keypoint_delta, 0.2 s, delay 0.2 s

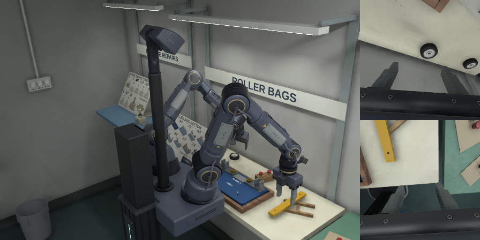R 383 848 1166, 0 100 0, 57 0 -82, 58. L 282 898 1745, 11 87 48, -87 -15 46, 81. Base. Camera 1030, -2 38 92, 100 6 0

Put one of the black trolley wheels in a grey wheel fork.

R500500500 L508577556454478502479454597 B500500500
